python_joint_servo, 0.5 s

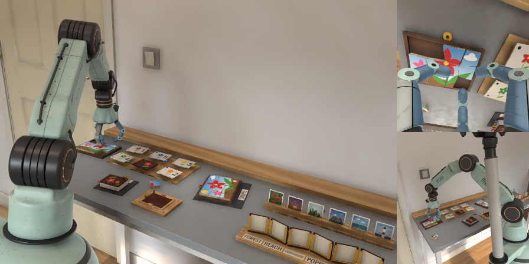R joints -28 33 86 -6 51 139, 472 265 840, 0 1 -100, -29 -96 -1, 47, tips 0 -31 133, 27 16 133, -27 16 133. Torso joints 182. Base. Camera -587 -695 1427, 83 43 -36, 47 -88 3
arm.servo_j([-0.494, 0.576, 1.503, -0.105, 0.898, 2.421])
arm.gripper.move(0.047)
arm.move_thumb(0.000, -0.031, 0.133)
arm.move_index(0.027, 0.016, 0.133)
arm.move_middle(-0.027, 0.016, 0.133)
torso.move(0.182)
base.move(0.000, 0.000, 0.000)

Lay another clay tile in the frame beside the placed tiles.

arm.servo_j([-0.571, 0.532, 1.602, -0.129, 0.854, 1.715])
arm.gripper.move(0.046)
arm.move_middle(-0.028, 0.016, 0.133)
